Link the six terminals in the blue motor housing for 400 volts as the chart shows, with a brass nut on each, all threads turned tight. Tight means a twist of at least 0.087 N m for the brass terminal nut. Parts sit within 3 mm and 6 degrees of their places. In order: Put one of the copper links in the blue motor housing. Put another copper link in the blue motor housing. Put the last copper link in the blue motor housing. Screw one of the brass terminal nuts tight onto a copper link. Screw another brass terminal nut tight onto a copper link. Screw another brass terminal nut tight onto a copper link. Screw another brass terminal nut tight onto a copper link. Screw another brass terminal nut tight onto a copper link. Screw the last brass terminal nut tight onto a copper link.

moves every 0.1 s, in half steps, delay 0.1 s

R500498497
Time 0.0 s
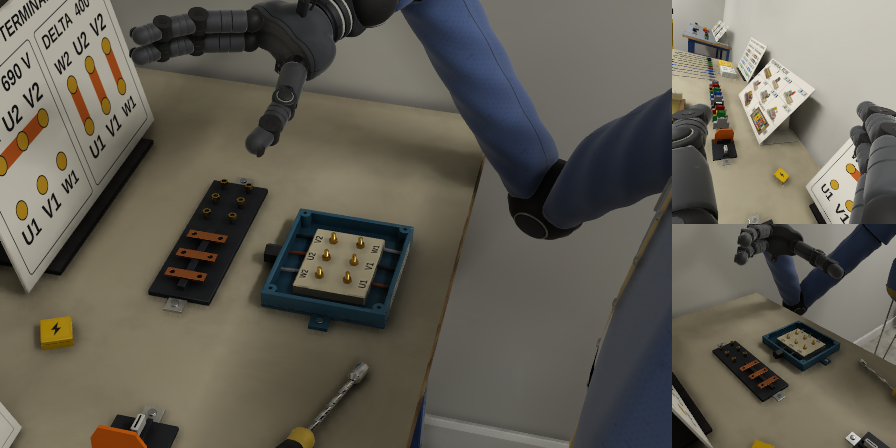C537 R467657508431509428429473565152t500408677i515590678m485590678e583740575

B498504498
B494513492
B488526484
B482538477
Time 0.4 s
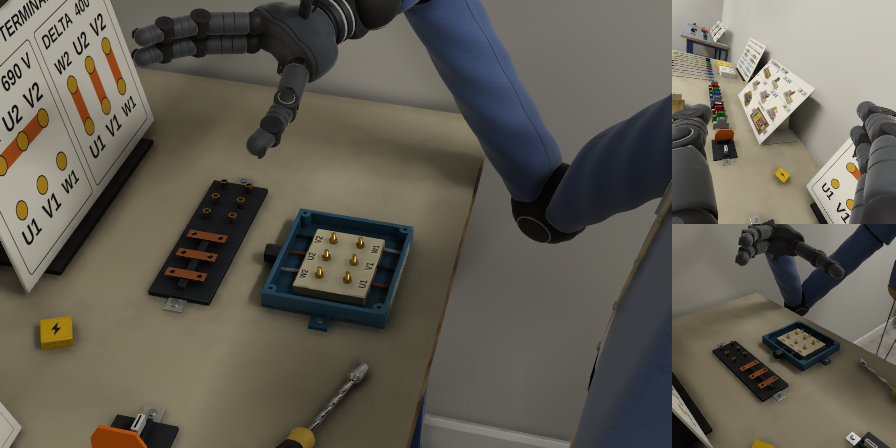C537 R468658508430508429430473566152t500408677i515590678m485590678e584740573

B477547471
B474554467
B474557465
B474557465
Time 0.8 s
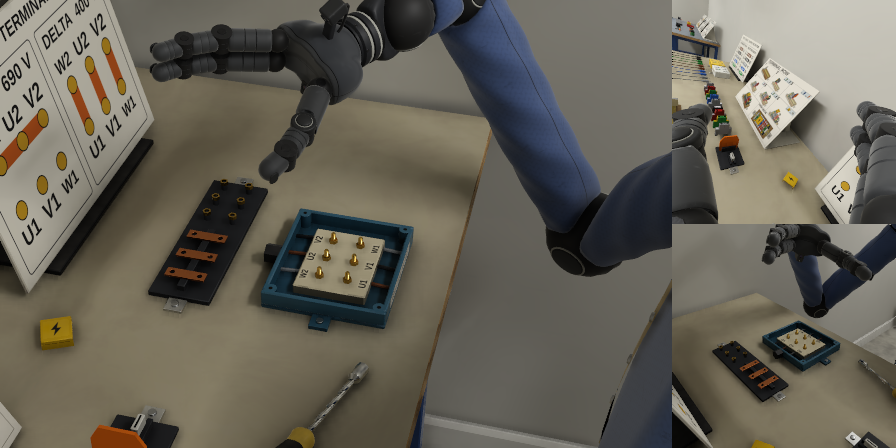C537 R473657496424509435436473572152t500408677i515590678m485590678e593740554

B476551468
B479545473
B483534479
B489522486
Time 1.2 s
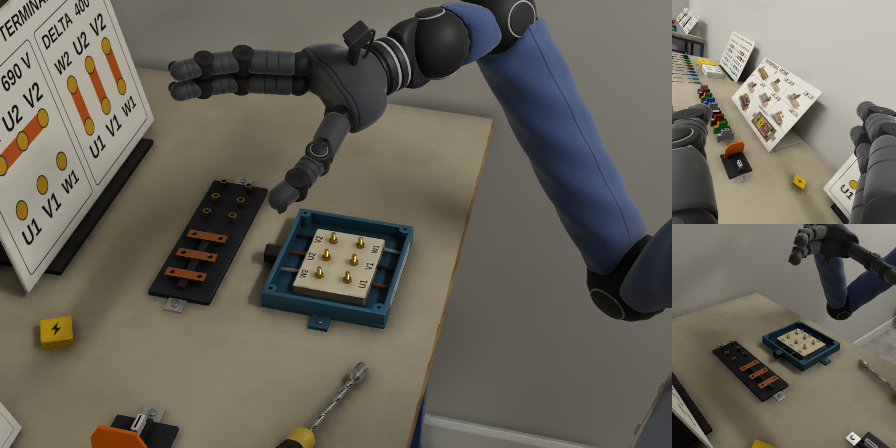C537 R478657485419509442442473577152t500408677i515590678m485590678e603741531

hold
hold
hold
hold
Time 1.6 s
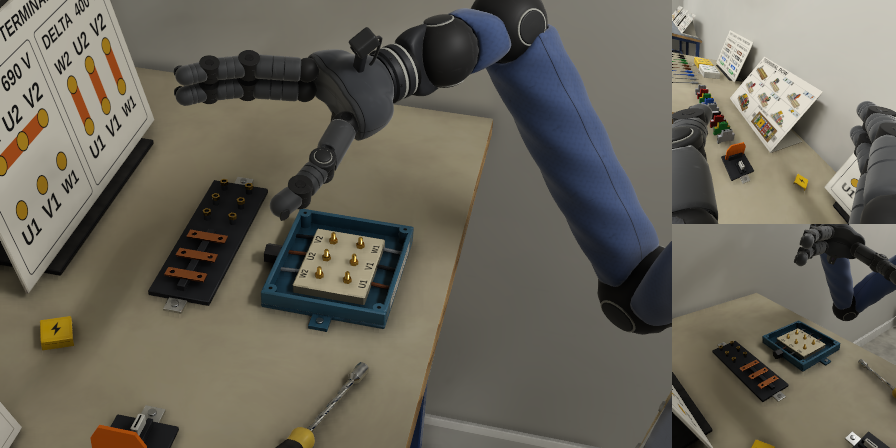C537 R478658485418508444444473578152t500408677i515590678m485590678e606741525

hold
hold
hold
hold
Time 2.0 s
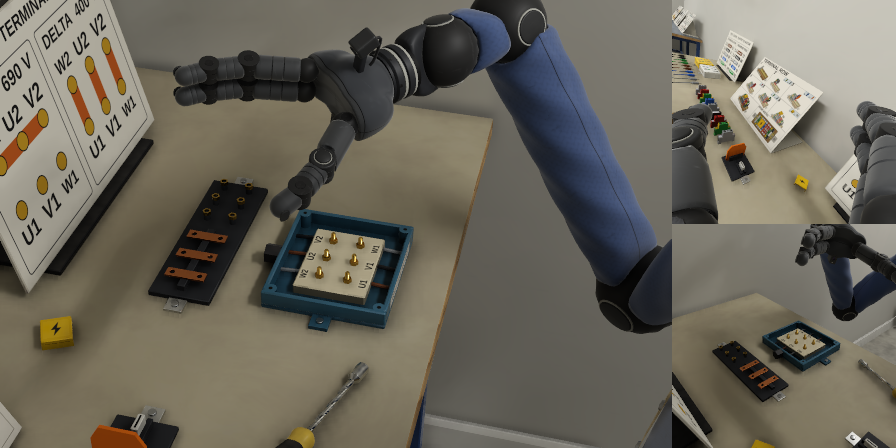C537 R478657484418509444444473578152t500408677i515590678m485590678e605740525

hold
hold
hold
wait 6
R496502502513502498500t500505500i500495500m500495500e519474535
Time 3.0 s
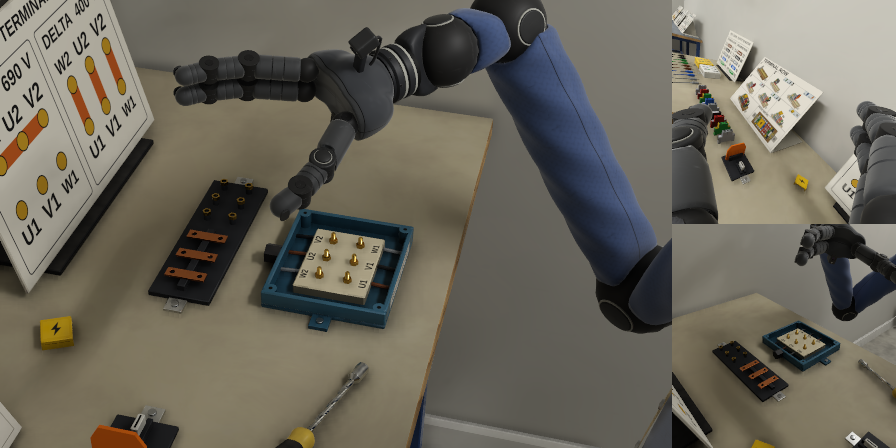C537 R478657484418509444444473578152t500408677i515590678m485590678e605740525

R493508507527504498500t500512500i500488500m500488500e535444568
R489514517544504494500i500489500m500489500e521418588
R486522520556504493500t500510499i500490499m500490499e494408585
R482524522563502488500t500507499i500490499m500490499e470396582
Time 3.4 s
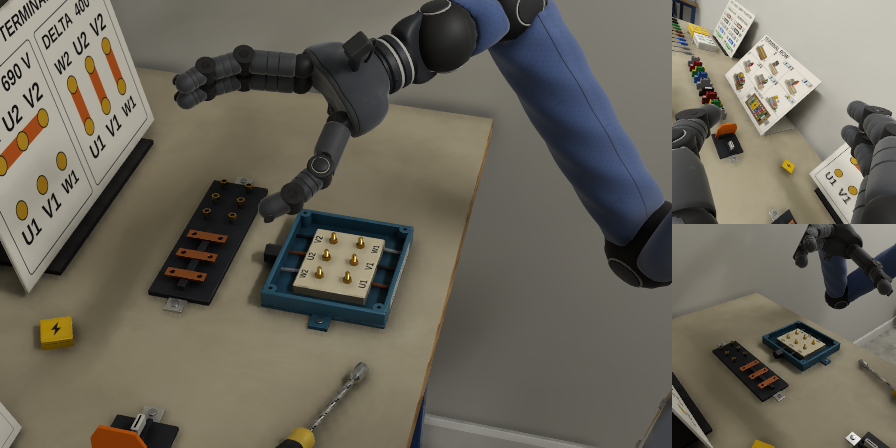C537 R477660487417523449445457572136t500420677i515578679m485578679e609731537

R481526523565498484500t500506500i500489500m500489500e457388578
R482526525562496481500t500506500i500488500m500488500e457378575
R486524520552494483500t500507500i500488500m500488500e477376571
R488520519543492483500t500508500i500488500m500488500e494374568
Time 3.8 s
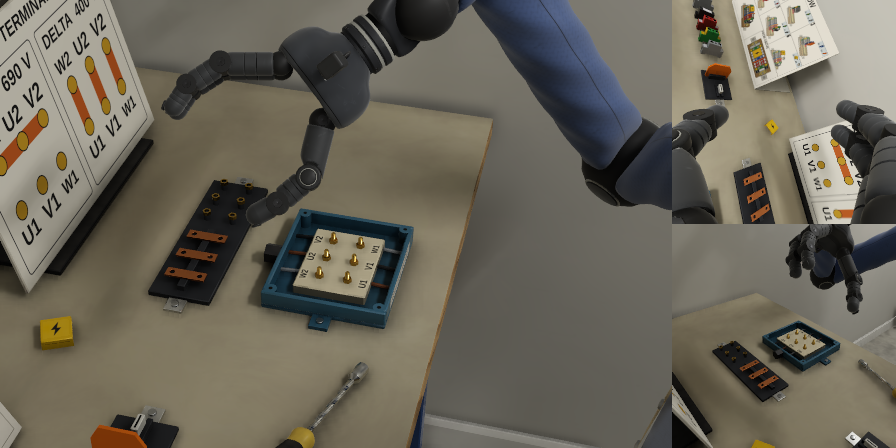C537 R473667492421550464438437547115t500428677i515565678m485565678e601708552

R488520516538492483500t500508500i500488500m500488500e498372561
R486520515538490483500t500508500i500488500m500488500e495372553
R488522516538488483500t500509500i500488496m500488496e489374541
R488522516536484482500t500509500i500488491m500488491e485378533
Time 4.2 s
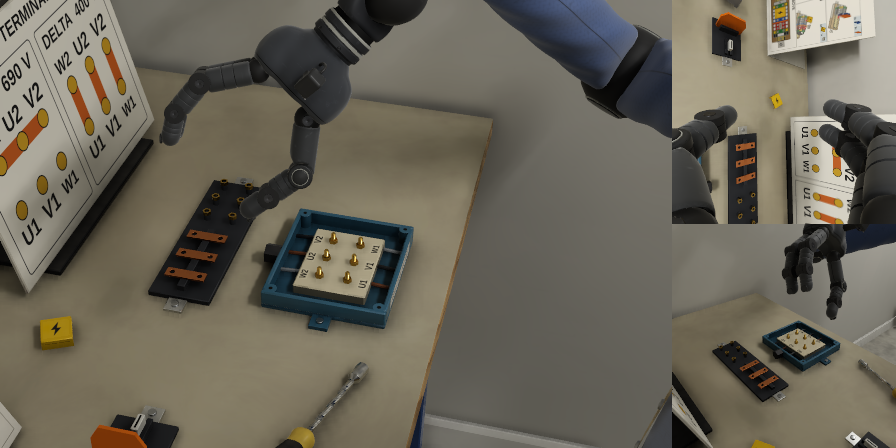C537 R470673497430567476429434524090t500438677i515550678m485550678e599682565

R488524516535484481500t500510500i500487484m500487484e481380526
R485524516535482481500t500509500i500488486m500488486e478378520
R484528517536476479500t500511494i500489491m500489491e466380510
R482532519537472478500t500512489i500490497m500490497e462382503
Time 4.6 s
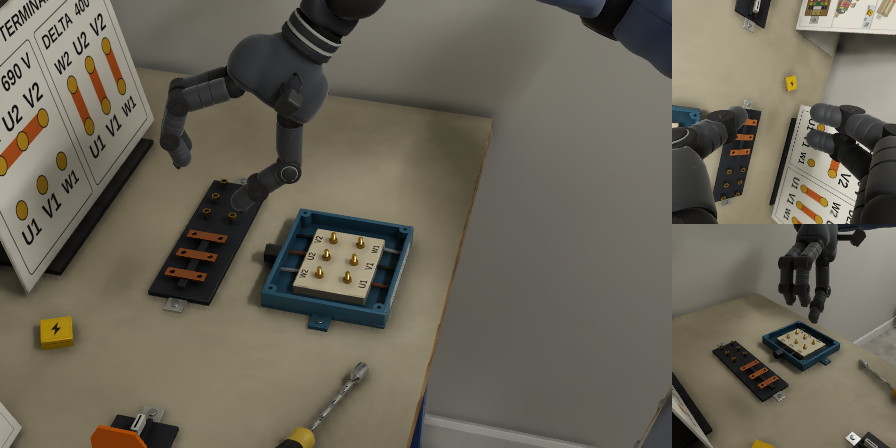C537 R467679501442580486419441498062t500449677i515534662m485534662e594657571

R481540520539466473500t500512485i500490499m500490499
R478548526539460470500t500513487i500488500m500488500e443390485
R475554526537452469500t500510492i500495500m500495500e436386475
R475556526534446469500t500507497i500495500m500495500e438384469
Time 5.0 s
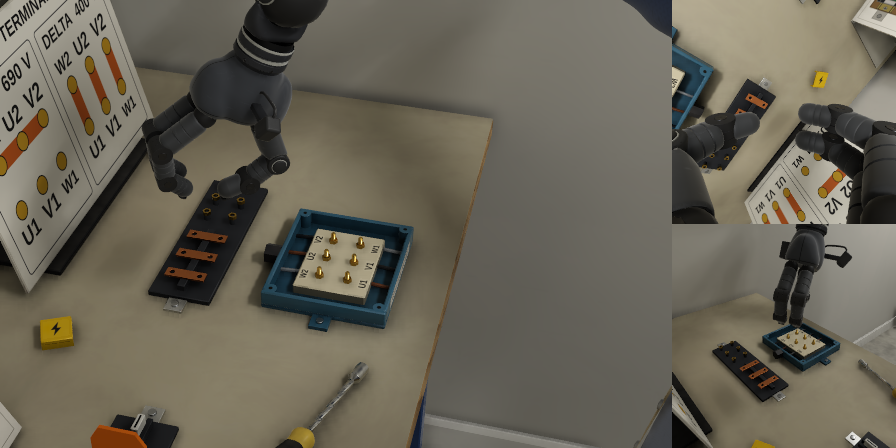C537 R463689507461592497415463462033t500466660i515521660m485521660e583633569

R478562523529444469500t500505500i500497500m500497500e437392462
R479562522522442471500t500505500e439396457
R481560520515442473500t500508500e436406451
R482562516508442474500e436412445
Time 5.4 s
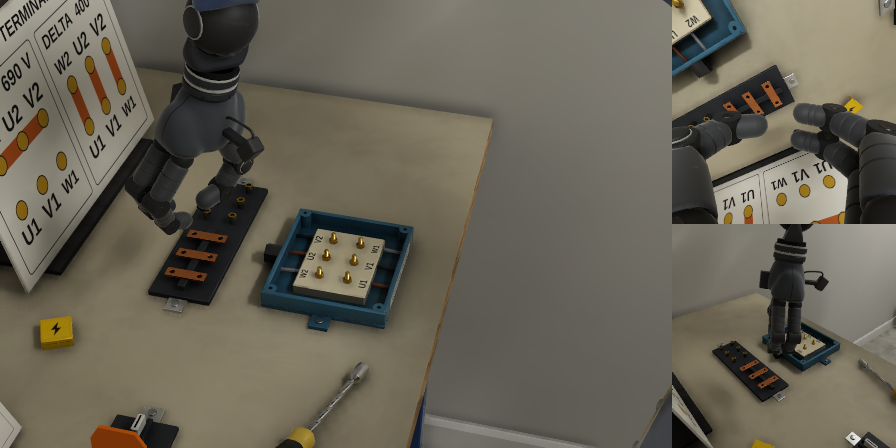C537 R459703512481598503434490426022t500473659i515518660m485518660e570609561

R485560513503444476500t500506500e435432444
R488550510501450482500t500505500e443472458
R492542506500460486500t500501499i500498499m500498499e455506475
R494534503498474490500t500501500i500499500m500499500e471516487
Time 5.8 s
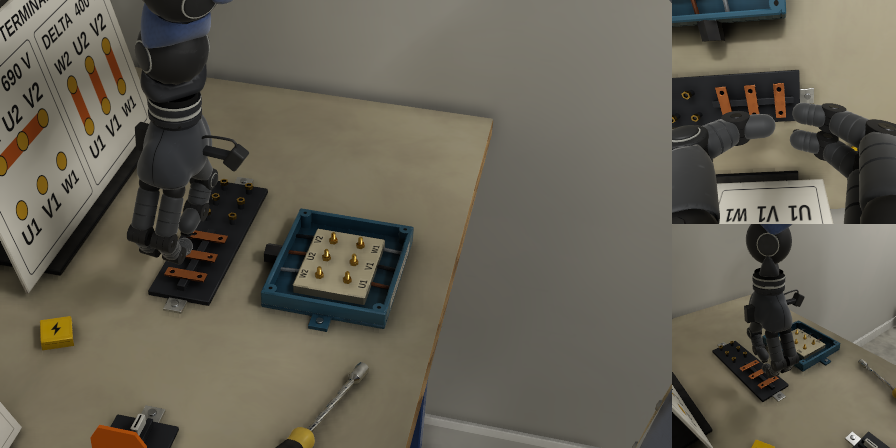C537 R456715515497600501466500406015t500480659i515517660m485517660e557595550

R497524500498484496500t500501500
R497512497
R500502497500498500500
hold
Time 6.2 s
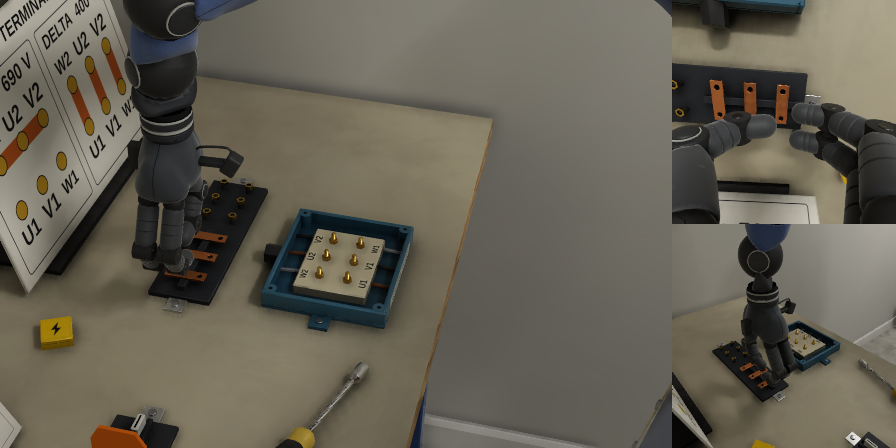C537 R455720516500600500476500403013t500481659i515517660m485517660e553597549

R500498497
hold
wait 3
R501494496
hold
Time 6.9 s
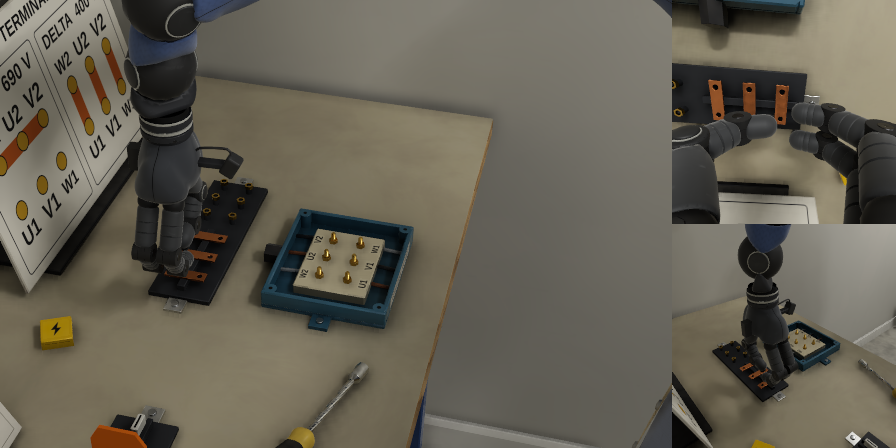C537 R455720516500600500476500403013t500481659i515517660m485517660e553598548

R501494496
hold
hold
R504514498501502499500
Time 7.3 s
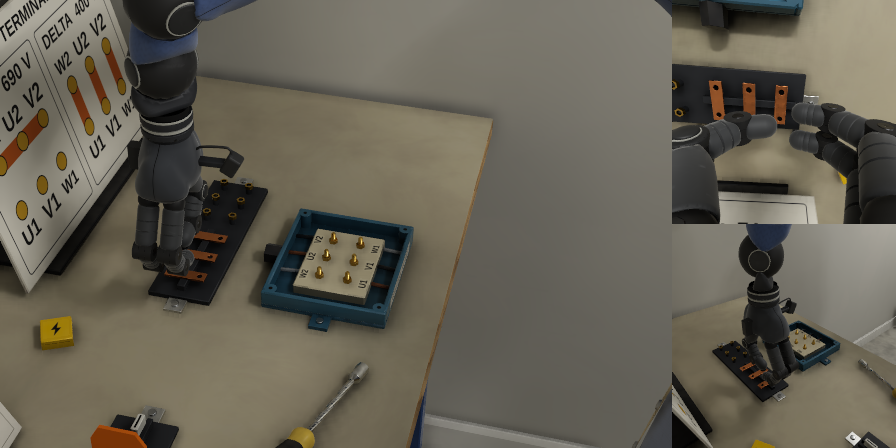C537 R455719515500600500476500403013t500481659i515517660m485517660e553597548

R508530500501504499500
R508538500
R506534500
R504526498
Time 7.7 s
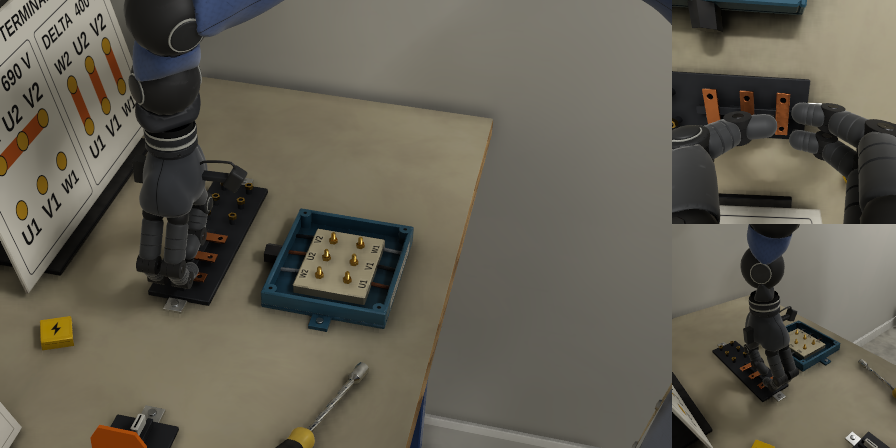C537 R457726516501600500474500403013t500481659i515517660m485517660e552600549

R501514499
hold
hold
R500502497
hold
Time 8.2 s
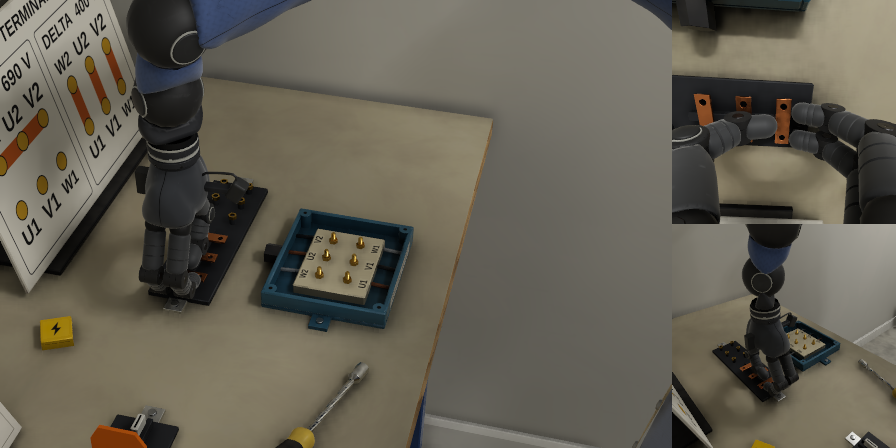C537 R457729516501600500474500403012t500482658i515517660m485517660e552603550

R500502497
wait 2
Rt500504501i500495500m500495500
hold
Ri500495500m500495500
Rt500500499i500499499m500499499
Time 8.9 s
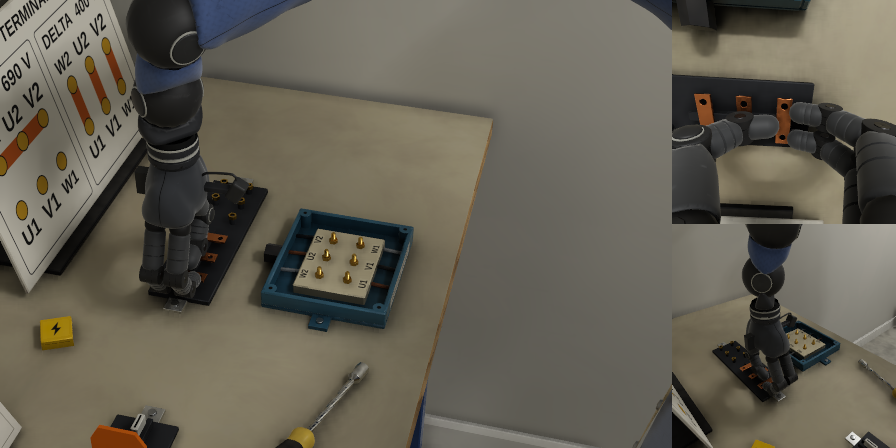C537 R457729516500600500474501403008t500483659i515514661m485514661e552603550

Rt500502498i500498498m500498498
hold
R501498496t500503499i500497499m500497499
R503492497m500497499
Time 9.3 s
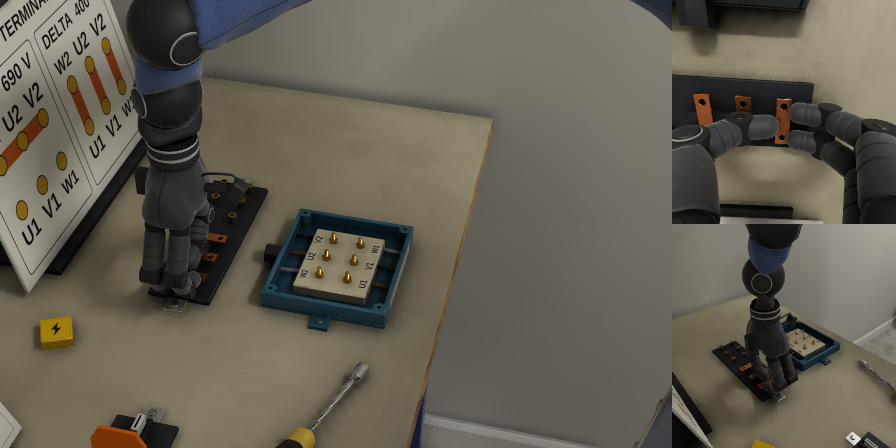C537 R457729516501600500474501403008t500483658i515514660m485514660e552603550

R508482497t500504499
R520466497
R539454496e537470516
R562450495e555466524
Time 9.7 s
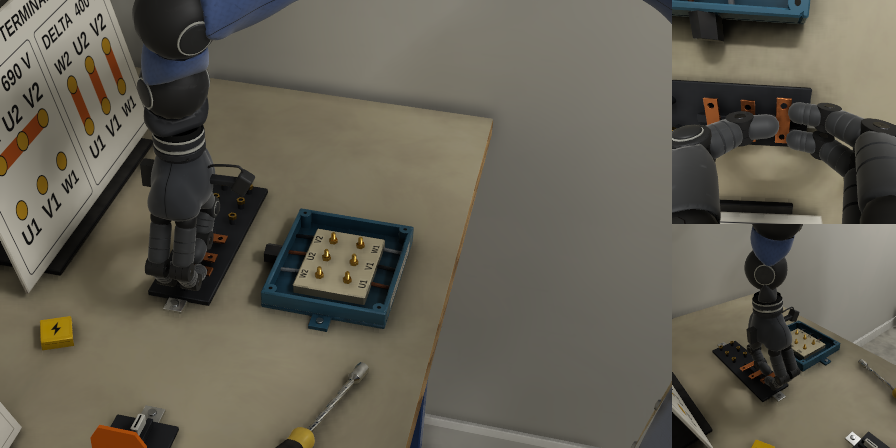C537 R460725516500600500474500403008t500483659i515514660m485514660e554601551

R582456495e567472530
R590466494500500500500e573482533
R593474494e576486533
R596478494
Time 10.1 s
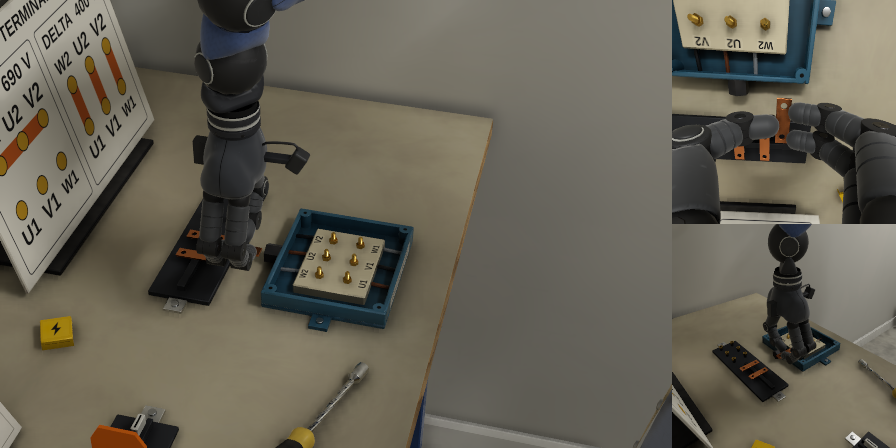C537 R477717515499600501474501403008t500483659i515514660m485514660e568595556

R595484493
R590490494500498497500
R578496493
R561502494e547502517
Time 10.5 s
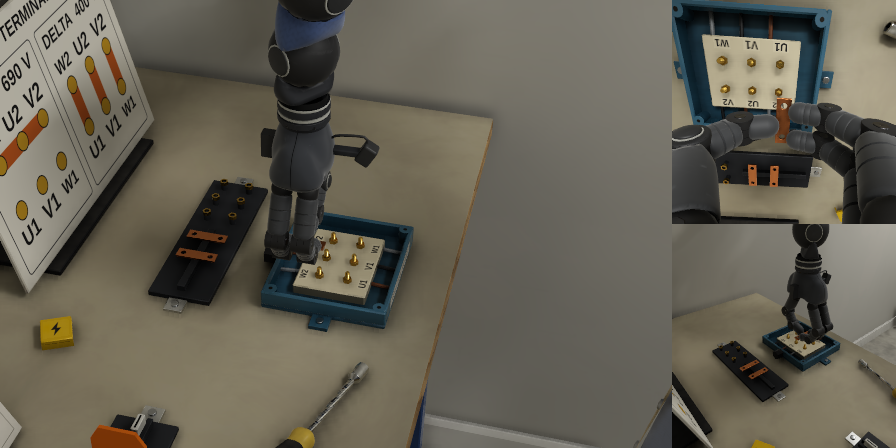C537 R496714515499600501475501403008t500483659i515514660m485514660e584593563

R539504496499500499500e531502510
R518504498
hold
hold
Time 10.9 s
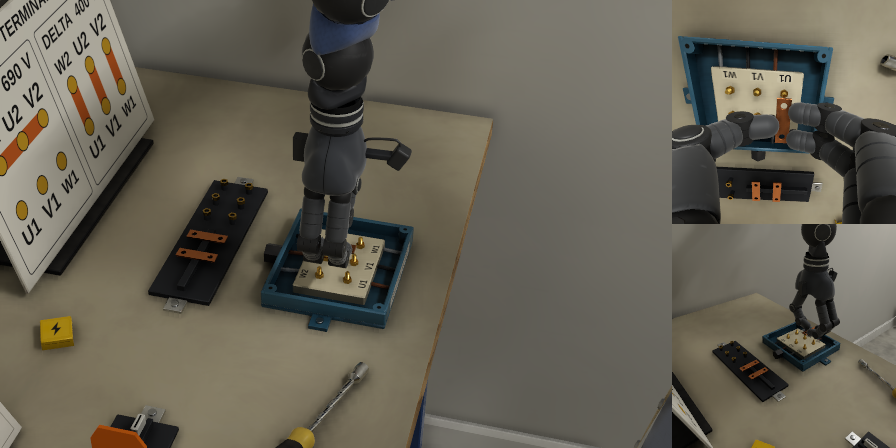C537 R503715514500600500475500403008t500483659i515514660m485514660e591593565

R500498497t500505497
hold
hold
R500504497
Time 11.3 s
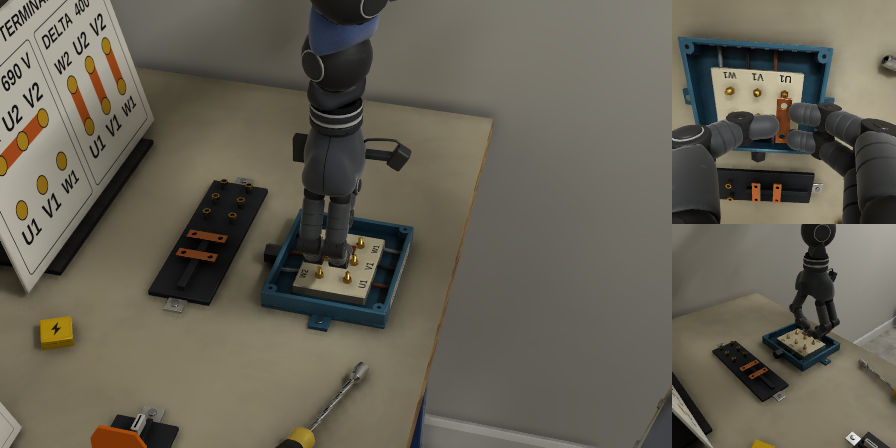C537 R503715514500600500475500403008t500484659i515514661m485514660e591593565

R498512496
R498522496
R500526497
R500520497
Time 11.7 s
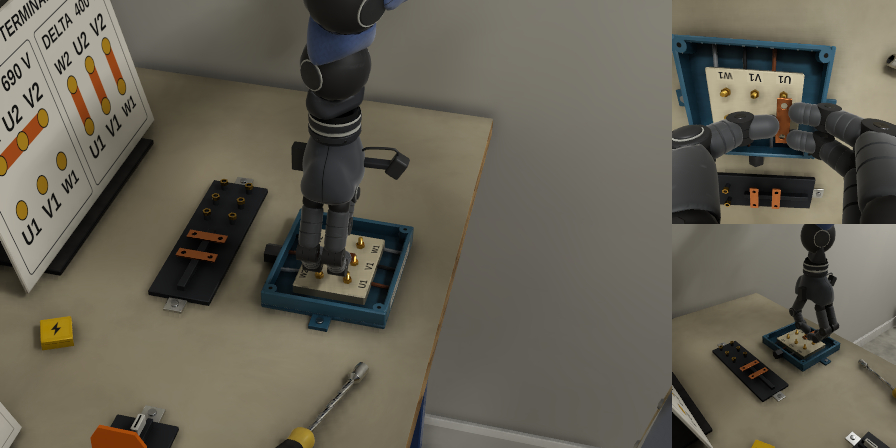C537 R503719514500600500475500403008t500484659i515514661m485514660e590595565

R500512497
hold
hold
hold
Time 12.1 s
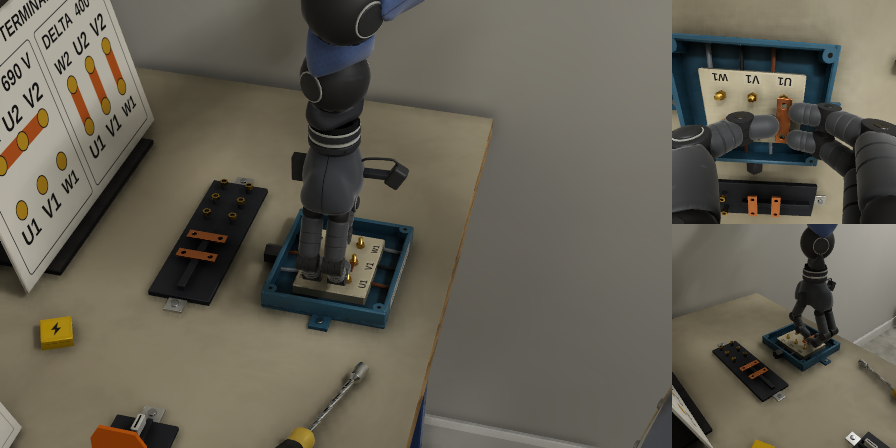C537 R503722514500600500475500403008t500484659i515514661m485514660e589597566

R501504499
R503510497500502500500
R503510497
R500506497
R500506497
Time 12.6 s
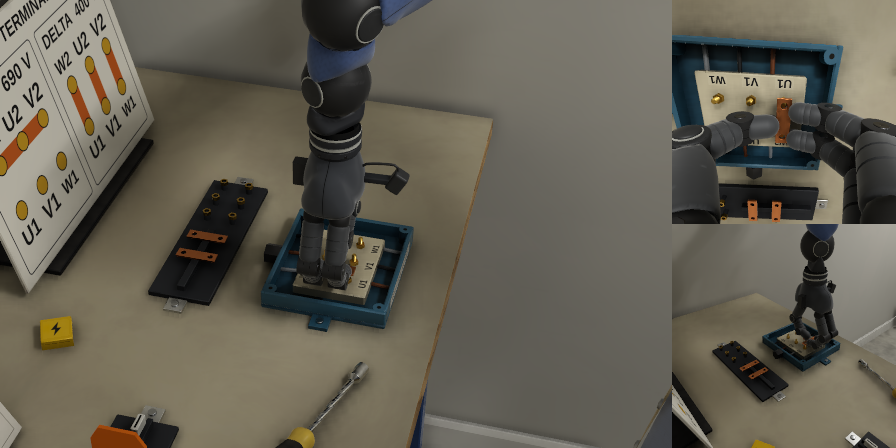C537 R503724514500600500474500403008t500484659i515514661m485514660e589599566

R500506497499500501500
R501508499489500503500
R501506499480500506500
R503504500485500505500
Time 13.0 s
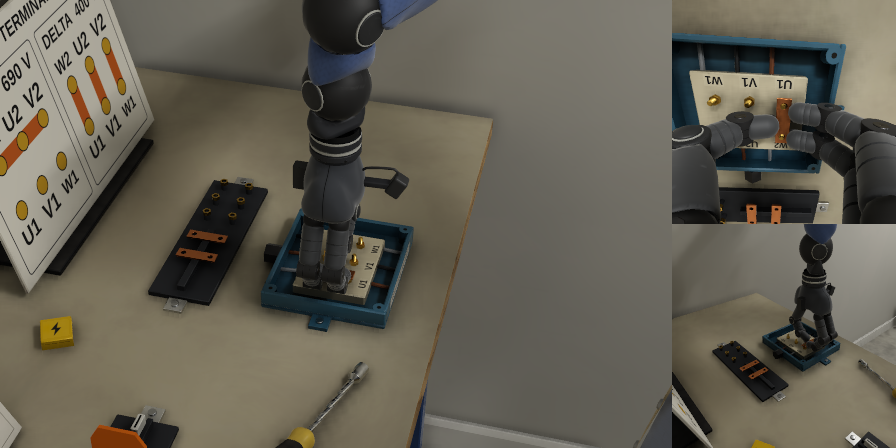C537 R503725514499600497474497403008t500483659i515514661m485514660e591601567

R501500499
hold
hold
R498494496511500497500t500503498i500498499m500498500e474484489
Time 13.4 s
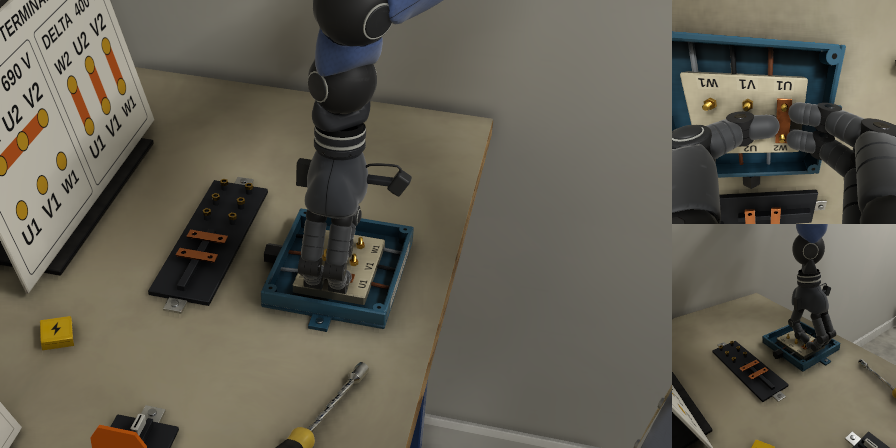C537 R503726514497599490475490404008t500484658i515514661m485514660e595604569

R496492496521500495500t500501499i500499500m500499500
R483484498518500495500t500499500i500501500m500501500
R469480504t500497500i500502500m500502500
R449476513i500503500m500503500
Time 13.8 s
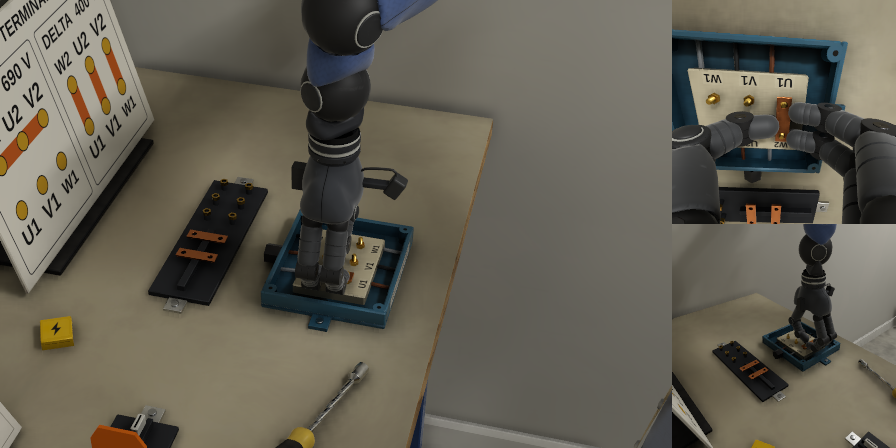C537 R502725514500600500474500403008t500483658i515514661m485514661e588599566

R431480518t500499500i500503499e458488483
R419484520m500502499
R410486520500498500500
R410492520
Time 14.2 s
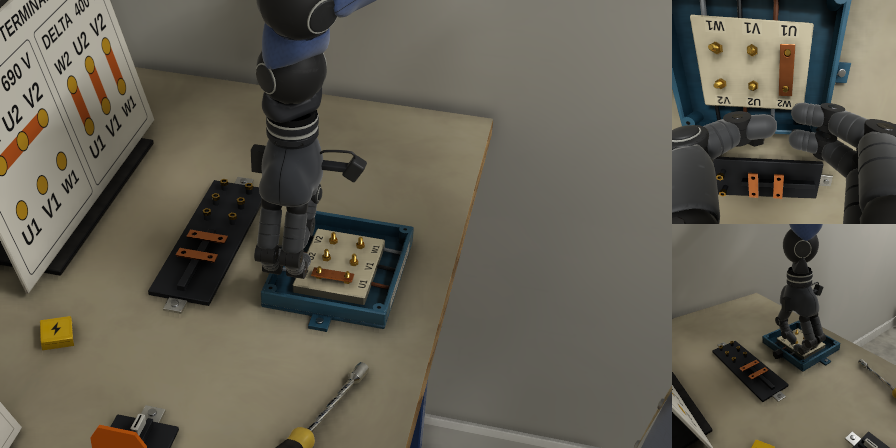C537 R488721518500600500474500403013t500481658i515517660m485516661e579597562

R410494523
R417500521e438506472
R421502519
R438508513
